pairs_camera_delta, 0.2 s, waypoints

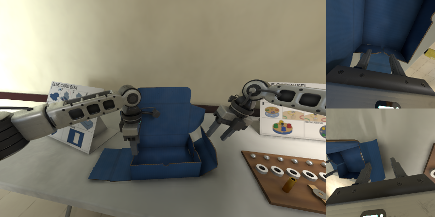R 212 107 467, -34 78 53, 94 28 19, 55. L -107 148 463, 0 90 43, 6 43 -90, 52. Base. Camera 409, 0 -91 -42

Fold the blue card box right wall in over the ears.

R: position x=-40 y=+9 z=+4 rotation rx=-0.4 ry=-1.2 rz=+2.6 grip=+28 | L: position x=+0 y=+6 z=+3 rotation rx=-0.5 ry=+0.1 rz=+0.1 grip=+1 | base forward=+0 left=+0 turn_left=+0.0
